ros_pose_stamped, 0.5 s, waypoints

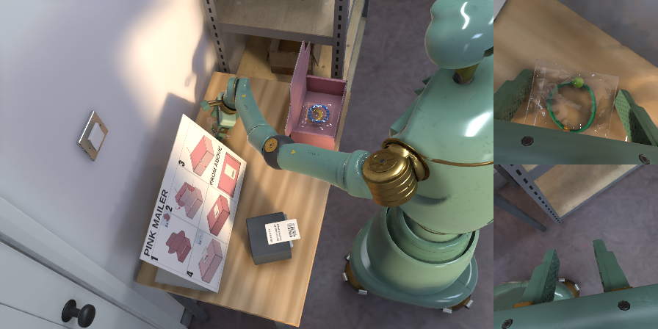R 285 -300 724, 53 3 -85, 11 -99 3, 40. L 693 283 765, 33 38 -87, 76 -65 0, 94. Base. Camera -101 709 2153, 39 -25 -88, -71 -69 -12
right_pose: {position: {x: 0.2850, y: -0.2997, z: 0.7236}, orientation: {x: -0.960, y: -0.056, z: -0.274, w: 0.002}}
right_gripper: {position: 0.0396}
left_pose: {position: {x: 0.6933, y: 0.2829, z: 0.7654}, orientation: {x: -0.878, y: -0.402, z: -0.235, w: 0.107}}
left_gripper: {position: 0.0938}
base: {forward: 0.0000, left: 0.0000, turn_left: 0.000}

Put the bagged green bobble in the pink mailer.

right_pose: {position: {x: 0.2851, y: -0.2997, z: 0.7235}, orientation: {x: -0.960, y: -0.056, z: -0.274, w: 0.002}}
left_pose: {position: {x: 0.6755, y: 0.2755, z: 0.8445}, orientation: {x: -0.882, y: -0.393, z: -0.240, w: 0.103}}
left_gripper: {position: 0.0838}
